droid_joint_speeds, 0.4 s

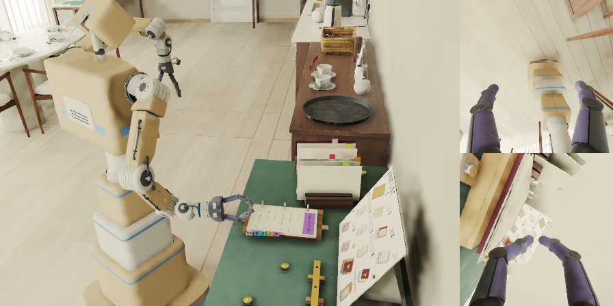R joints -42 15 -3 81 69 18 26, 135 -605 96, 64 -77 4, 32 32 89, 7, tips 0 -12 146, 0 11 147. L joints 116 8 -103 88 -82 26 -101, 394 111 304, 0 0 -100, 0 -100 0, 126, tips 0 75 146, 0 -74 147. Torso joints 584. Base. Camera -790 -1430 1007, 63 61 -48, 68 -73 -6

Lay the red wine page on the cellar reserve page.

[0.31, 0.23, -0.24, 0.62, -0.01, -0.71, -1.68, 0.94, 0.000, 0.000, 0.000, 0.000, 0.000, 0.000, 0.00, 0.00, 0.00, 0.01, 0.00, 0.00, 0.00, 0.00, 0.000, 0.000, 0.000, 0.000, 0.000, 0.000, 0.000, 0.000, 0.000, 0.000]
